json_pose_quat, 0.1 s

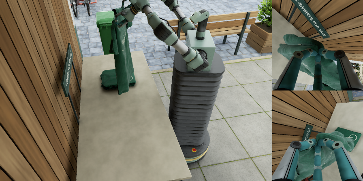R 627 -266 1534, 79 0 -62, -62 -1 -79, 2, tips 0 -11 145, 7 4 143, -6 4 143. L 628 48 1531, 79 -1 -62, 62 1 79, 0, tips 0 10 144, 5 -4 142, -5 -1 142. Base. Camera 328 1433 2117, 10 -75 -65, -99 -10 -4
{"right": {"position": [0.627, -0.266, 1.534], "rotation": [0.307, -0.639, 0.632, -0.312], "gripper": 0.002, "thumb": [0.000, -0.011, 0.145], "index": [0.007, 0.004, 0.143], "middle": [-0.006, 0.004, 0.143]}, "left": {"position": [0.628, 0.048, 1.531], "rotation": [0.313, 0.635, 0.637, 0.307], "gripper": 0.000, "thumb": [0.000, 0.010, 0.144], "index": [0.005, -0.004, 0.142], "middle": [-0.005, -0.001, 0.142]}, "base": [0.000, 0.000, 0.000]}

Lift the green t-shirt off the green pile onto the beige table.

{"right": {"position": [0.628, -0.273, 1.533], "rotation": [0.309, -0.638, 0.633, -0.310], "gripper": 0.018, "thumb": [0.000, 0.010, 0.130], "index": [-0.018, -0.010, 0.123], "middle": [0.018, -0.010, 0.122]}, "left": {"position": [0.628, 0.041, 1.532], "rotation": [0.311, 0.635, 0.636, 0.309], "gripper": 0.018, "thumb": [0.000, -0.009, 0.131], "index": [-0.018, 0.010, 0.123], "middle": [0.019, 0.010, 0.123]}, "base": [0.000, -0.001, 0.000]}
